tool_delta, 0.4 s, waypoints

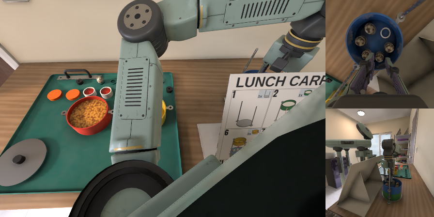R 313 328 310, 0 100 0, 68 0 -73, 28. Base. Head -33 55. Camera 437, 0 82 57, 100 0 0

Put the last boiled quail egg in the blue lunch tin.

R443487397501502490505 B500500500
